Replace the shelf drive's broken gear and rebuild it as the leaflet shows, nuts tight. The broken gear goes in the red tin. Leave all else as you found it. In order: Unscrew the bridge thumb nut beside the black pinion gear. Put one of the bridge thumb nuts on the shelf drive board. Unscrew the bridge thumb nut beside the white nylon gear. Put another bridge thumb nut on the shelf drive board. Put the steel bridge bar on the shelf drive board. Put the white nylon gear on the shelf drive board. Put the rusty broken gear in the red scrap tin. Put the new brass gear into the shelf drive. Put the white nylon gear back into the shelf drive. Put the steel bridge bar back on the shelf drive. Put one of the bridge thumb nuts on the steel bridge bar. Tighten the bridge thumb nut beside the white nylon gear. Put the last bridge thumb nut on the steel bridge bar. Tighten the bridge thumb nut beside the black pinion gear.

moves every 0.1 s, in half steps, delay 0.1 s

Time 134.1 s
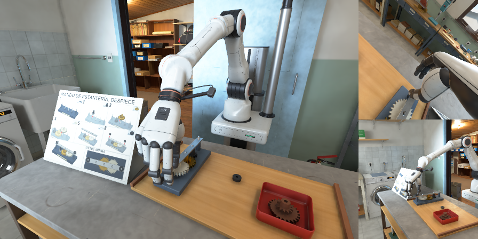C523 R490587355500600501470501404050t525527678i534598678m509598678r486557594l470555585e553485467

R453500511t495509499
R458500533t489507499
R481500548t489499500
R506502549t491494501
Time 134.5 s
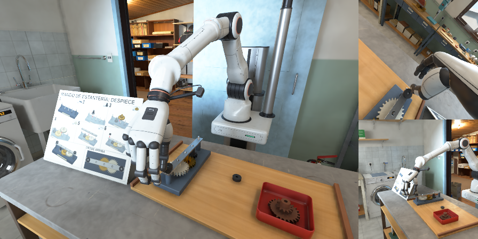C523 R482586358500600500470500405032t525545675i534598678m508598678r486557594l470555585e550488465

R528502539t495489502
R543502519t499489502
R546502494t503490502
R539504475t505493501
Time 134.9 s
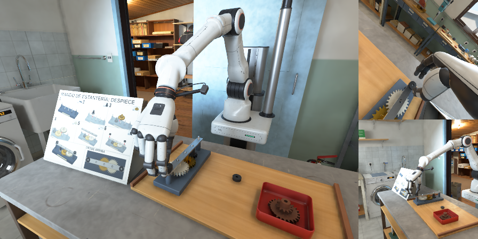C523 R487586363499600500470499404042t514535676i534598678m508598678r486557594l470555585e553483471

R517506464t507497501
R495506458t508502500
R472506468t507506500
R459506484t503510499
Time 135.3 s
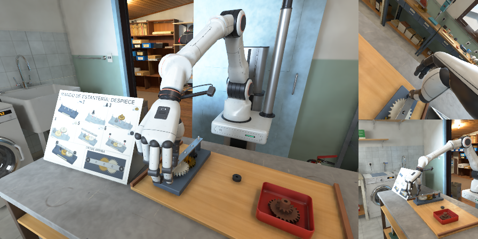C523 R490586356500600501470501405052t524524678i534598678m509598678r486557594l470555585e553485467

R453502509t496511499
R458500531t490509499
R480502546t488501499
R507504551t491496500
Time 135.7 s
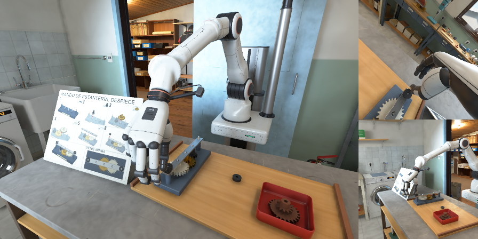C523 R482586357500600501470501405033t526544675i534598678m508598678r486557594l470555585e549488465

R529502541t494490502
R541502526t498489502
R530504522t501490502
R514502524t503494501
